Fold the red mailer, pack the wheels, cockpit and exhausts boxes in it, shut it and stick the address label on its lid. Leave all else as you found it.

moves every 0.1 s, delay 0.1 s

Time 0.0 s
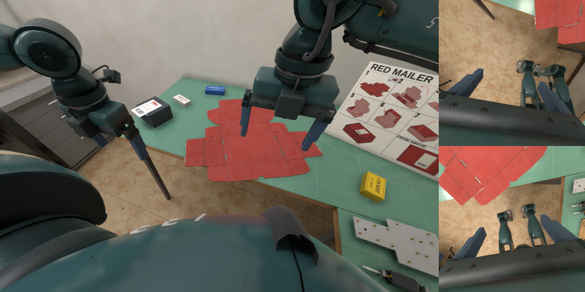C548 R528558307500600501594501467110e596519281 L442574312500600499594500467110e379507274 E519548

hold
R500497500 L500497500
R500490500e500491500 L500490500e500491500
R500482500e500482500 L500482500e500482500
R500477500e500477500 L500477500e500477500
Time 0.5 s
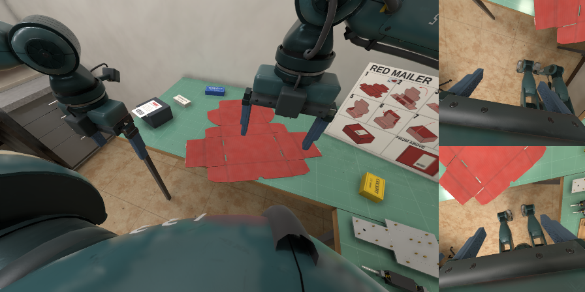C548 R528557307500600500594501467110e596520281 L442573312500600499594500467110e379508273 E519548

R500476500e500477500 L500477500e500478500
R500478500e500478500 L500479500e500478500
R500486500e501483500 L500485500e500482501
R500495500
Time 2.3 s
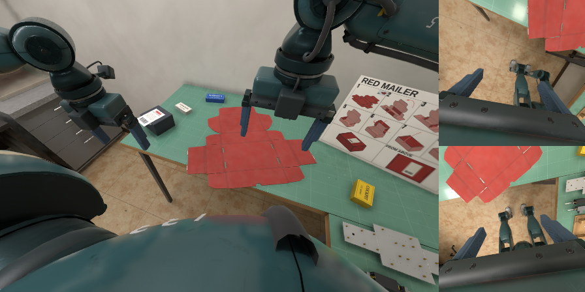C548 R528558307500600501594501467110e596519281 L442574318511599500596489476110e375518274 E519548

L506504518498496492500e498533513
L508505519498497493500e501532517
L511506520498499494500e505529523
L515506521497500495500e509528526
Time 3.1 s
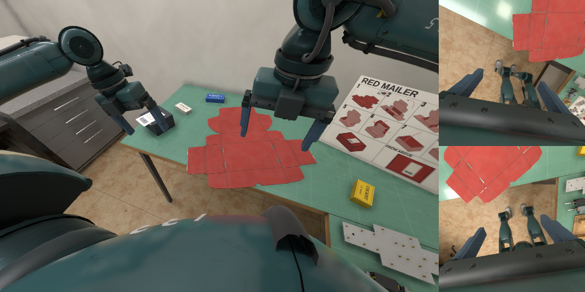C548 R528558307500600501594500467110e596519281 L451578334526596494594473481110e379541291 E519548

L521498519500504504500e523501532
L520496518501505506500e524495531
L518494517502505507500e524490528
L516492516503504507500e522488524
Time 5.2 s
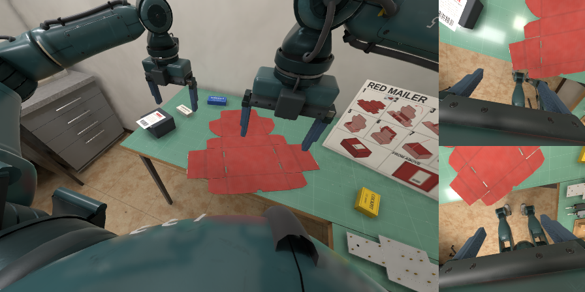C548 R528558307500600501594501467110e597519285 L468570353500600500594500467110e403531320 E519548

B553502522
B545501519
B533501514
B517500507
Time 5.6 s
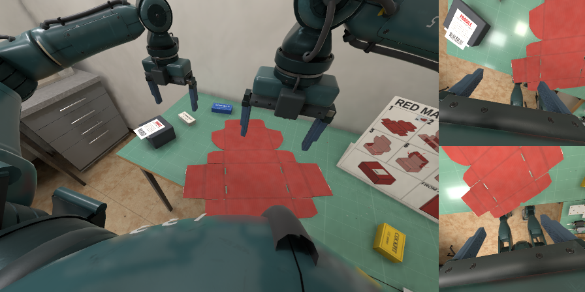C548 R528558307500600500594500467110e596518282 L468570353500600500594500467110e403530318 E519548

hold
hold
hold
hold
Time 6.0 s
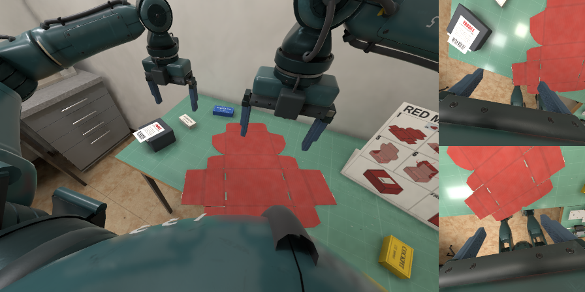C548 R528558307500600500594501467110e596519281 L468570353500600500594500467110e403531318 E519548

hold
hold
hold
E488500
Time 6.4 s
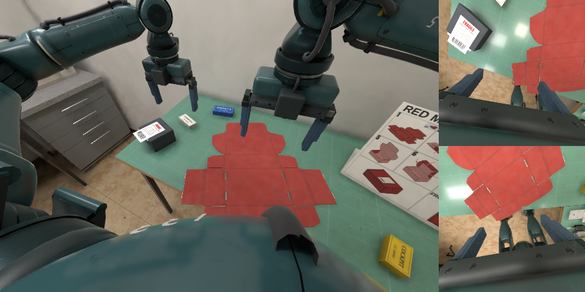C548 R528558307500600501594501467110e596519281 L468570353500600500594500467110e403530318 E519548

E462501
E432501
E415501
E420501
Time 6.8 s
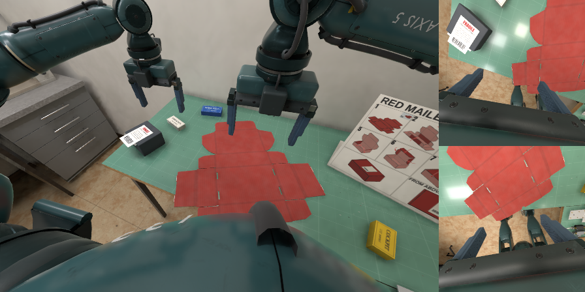C548 R515558311500600500599501484110e587518296 L448570346500600500599500484110e390530300 E509548

E445501
hold
hold
hold
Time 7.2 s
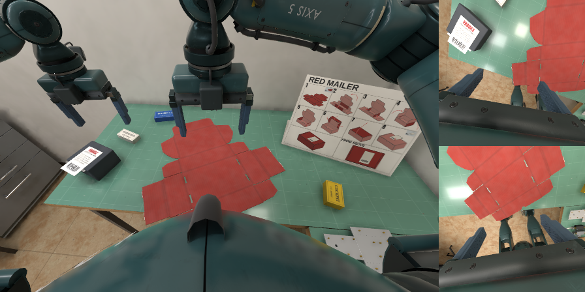C549 R496558312499600500600501506110e569518314 L423570331500600500600500507110e377530273 E496549

hold
hold
hold
R502508503500499500460 L502507497500499500460
R505517506500497500460 L505516493500497500460
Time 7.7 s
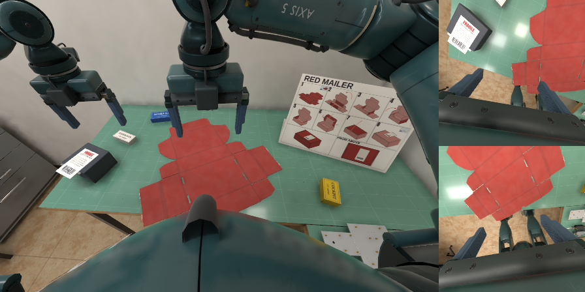C549 R495558312499600500600501508108e568518315 L422570330500600500600500508110e377530272 E495549

R508530511500495500460 L509529488500495500460
R511540515500494500460 L512539485500493500460
R513547518500493500460 L514547482500492500460
R514549519500493500460 L516549480500491500460
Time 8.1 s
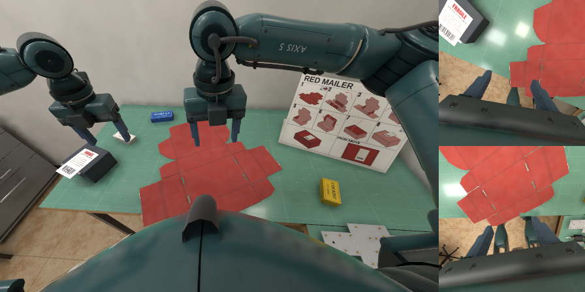C549 R499572317500600500599500515072e572526316 L426584325500600500599500516074e375534270 E495549

R515550519500492500460 L516549479500491500460
R515551520500492500460 L516549479500491500460e500513499
R514551520500492500460 L515550479500491500460
R514550520500493500460 L515550480500491500460
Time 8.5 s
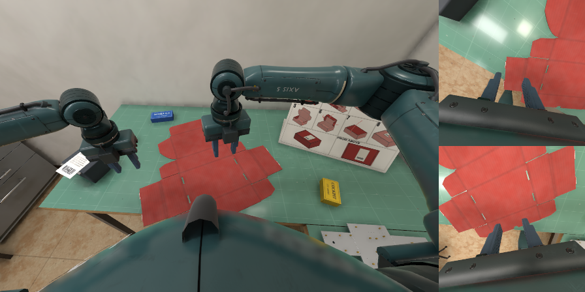C549 R505593326500600500596500526036e578538315 L433604316499600500596500529038e375541269 E495549

R514550519500493500500 L515548481500492499466
R514550519501493500500 L514543482500494499500
R514548519501494500500 L511533486500496500500
R513544517500495500500 L507521491500498500500
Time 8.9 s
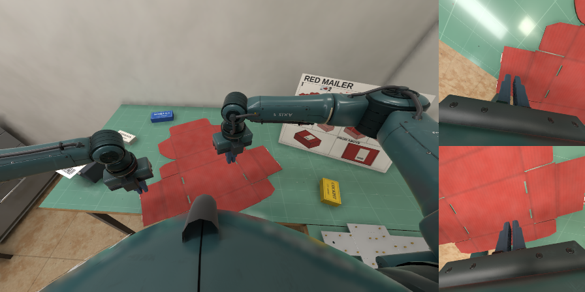C549 R512617335500600500593500537000e582550313 L439625307500600500592500540000e377551270 E495549

R510534513500497500500 L503510496
R506522509501498500500
R502510504
R500503501 L500500500
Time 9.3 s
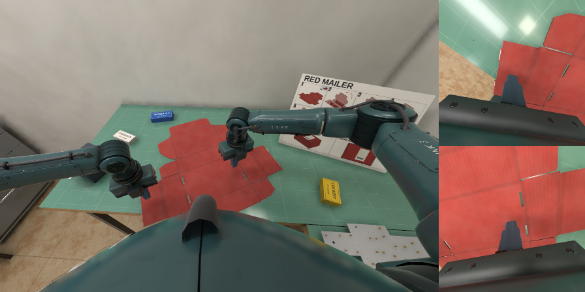C549 R515628339500600500592500540000e582555312 L440628306500600500592500540000e377553270 E495549

R500500500
hold
R501501501 L500502500
R502509502 L501511501
R503517504 L501521502
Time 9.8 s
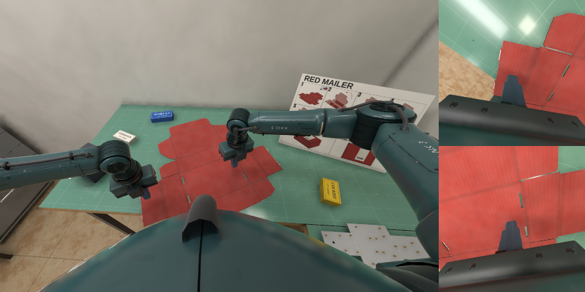C549 R515628339500600500592500540000e582555312 L440629306500600500592500540000e377553270 E495549

R502519503 L501523502
R501517501 L500519501
R500511499 L500511500
R500506500 L500506500500501500500
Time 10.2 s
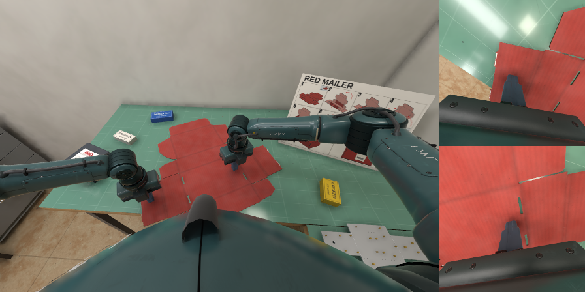C549 R516636340500600500592500540000e581558312 L441637307500600500592500540000e379557272 E495549

R500502501500502500500 L499504504500502500500e502498504
R500502501500504500500 L496504511500504500500
R500502502500507500500 L492504522500507500500
R500502502499510500500 L489504531500510500500
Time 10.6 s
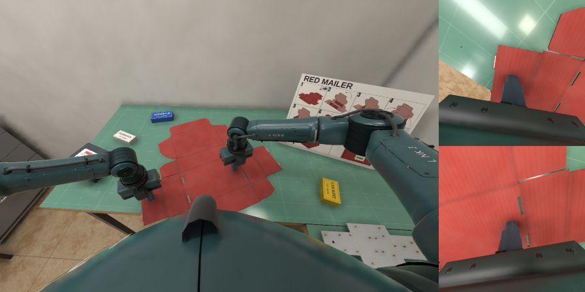C549 R516636341500600500593500537000e580559312 L440637310500600499593500536000e379556273 E495549

R499502502499512500500 L487504537501512500500
R500501501501496500500 L500500500500500500510
R500501501501491500500 L500500500500500500505
hold
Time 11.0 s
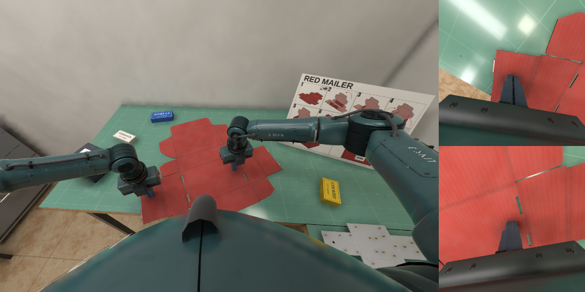C549 R516636341500600500594500535000e581559311 L439637311500600499594500535002e380555273 E495549

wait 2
L500501500
hold
L500502500
hold
L500502502
L499502504500502500500
L498502507500503500500
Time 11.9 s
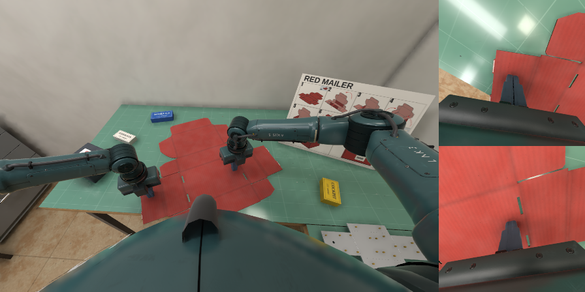C549 R516636341500600500594500535000e581559312 L439637312500600499594500535000e380556274 E495549

L497501509500503500500
L496501511500503500500
L496501511500503500500
L497501509500503500500
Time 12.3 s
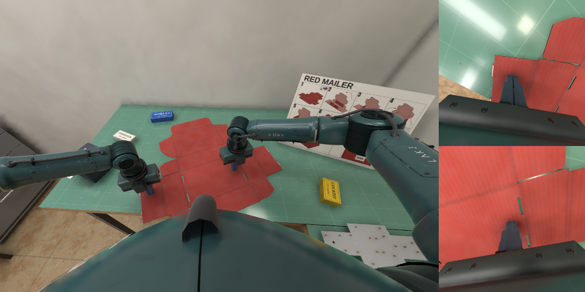C549 R516636341500600500594500535000e581559312 L438637314500600499595500530000e380555274 E495549

L499501505
hold
hold
R501495501 L501495501
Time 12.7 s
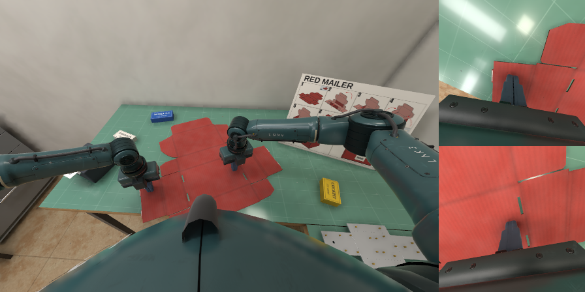C549 R516636341500600500594500535000e581559312 L437637317500600499596500528000e381555275 E495549

R503489502 L501489503
R508483509500501500500 L503484510
R513482516500502500500 L505482518500501500500
R521486525500502500500 L509485529
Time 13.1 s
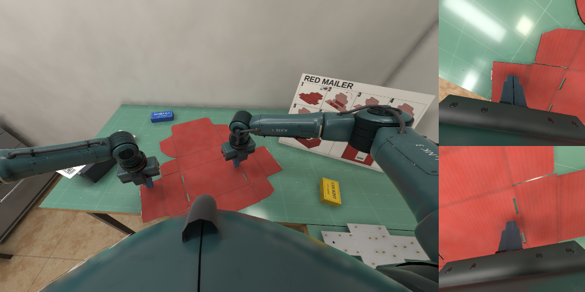C549 R518631343500600500594500534000e582557312 L438632320500600499596500528000e381554276 E495549

R528491532500503500500 L511489538500501500500
R532495536500503500500 L513493543500502500500
R534496538500503500500 L513495544501502500500e526497527
R534496538500503500500 L512496542
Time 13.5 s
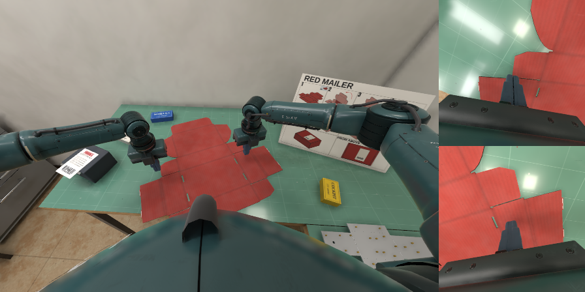C549 R530628356500600500595500530000e586554311 L443628335500600499597500525000e388553285 E495549

R533496537500503500500 L511496538501501500500
R530497534500503500500 L509497528
R527497531 L505498518
R521498523501502500500 L502499508
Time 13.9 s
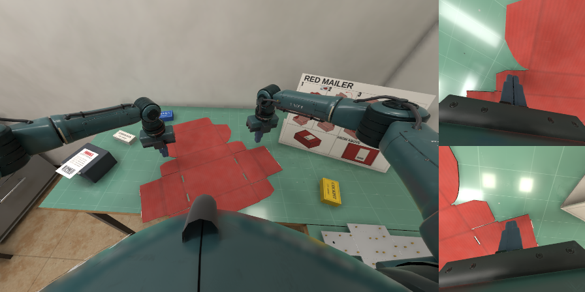C549 R543626371500600499597501526000e585553311 L447626349500600499597500524000e399553294 E495549

R514499516 L501499503
R507500508
R502500502500500499500
R500500500
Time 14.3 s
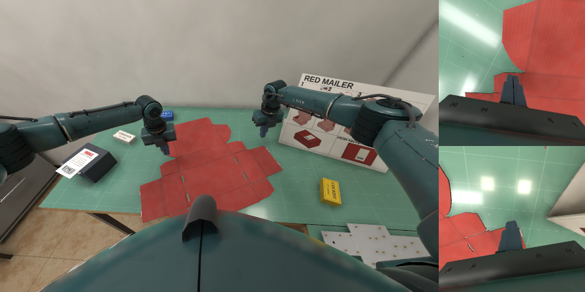C549 R549626377500600500597500524000e582553312 L448626351500600500597500524000e401553295 E495549

hold
B499500501
B495497511
B489493528
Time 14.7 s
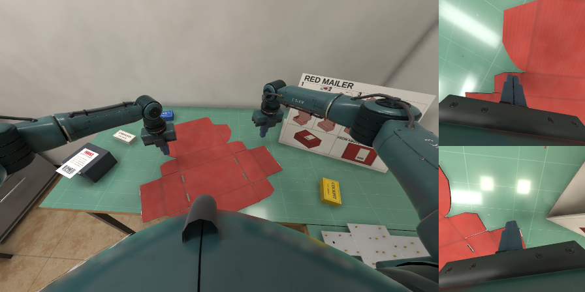C549 R549626377500600500597500524000e582553312 L448626351500600500597500524000e401553295 E495549

B483489543
B482488546
B485490537
B493495518
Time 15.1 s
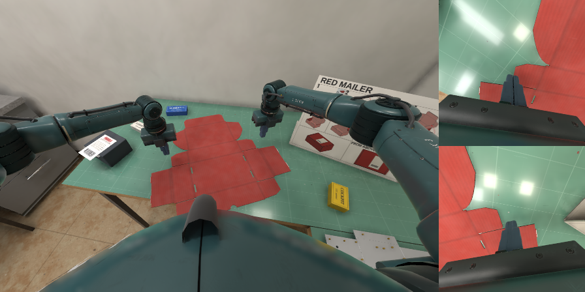C549 R549625377500600500597500524000e583553313 L448626351500600500597500524000e401553297 E495549

hold
hold
hold
hold
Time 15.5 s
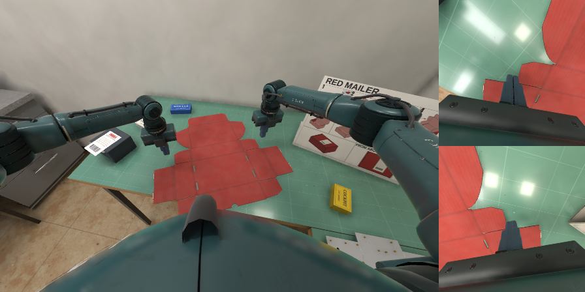C549 R549626377500600500597500524000e582553312 L448626351500600500597500524000e400553294 E495549

hold
hold
R501514502 L500514502
R501526503 L500526503
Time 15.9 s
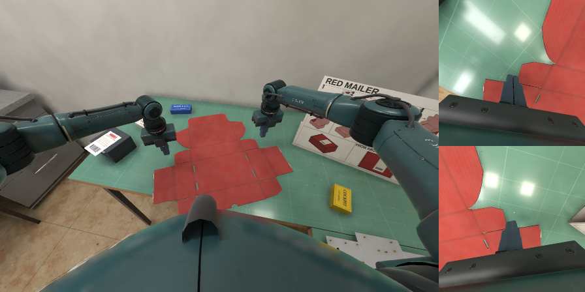C549 R549627377500600500597500524000e581554313 L448628352500600500597500524000e401554295 E495549

R500528503 L500529502
R499521501 L501522501
R497513499 L504514500
R495507498 L506507502
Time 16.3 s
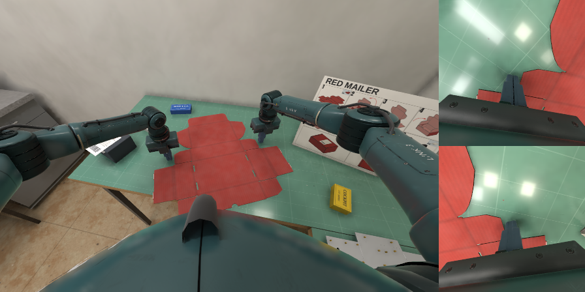C549 R548637378500600500597500524000e577559313 L448638352500600500597500524000e404559295 E495549

R492503499 L509503502
R488503498500499501500 L510502502
R489503498 L506502502
R492503498
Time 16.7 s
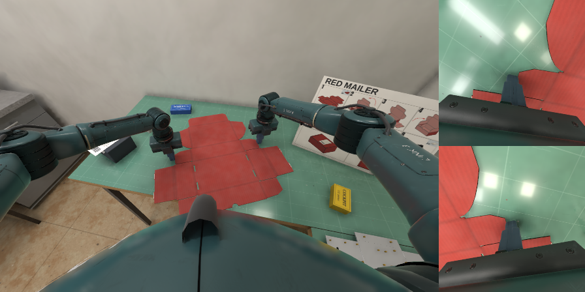C549 R547637378501600500597499524000e576559313 L450638353499600500597501524000e406560297 E495549

hold
hold
R492496498 L504496502
R492489498 L504489502
R491483498 L507482502
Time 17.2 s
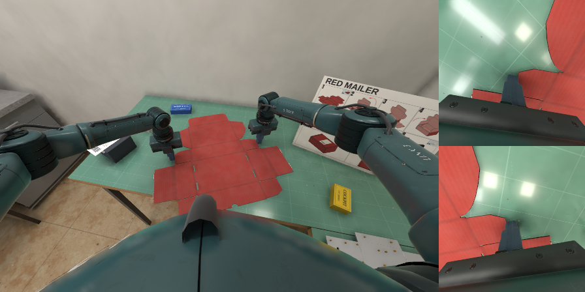C549 R547635377501600500597499524000e577558313 L450636352499600499597501524000e406559296 E495549

R490481497 L509480502
R488483497 L511482502
R489488498 L510487502e502491504
R499500500 L500498499
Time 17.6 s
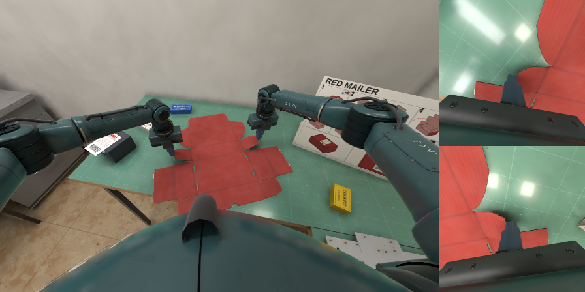C549 R545629377501600500597499524000e579555313 L452630353499600500597501525000e406556297 E495549

R510511502 L490510497
R511520503 L489520497
R505521502 L494522499
R496514499500500500500 L503515501
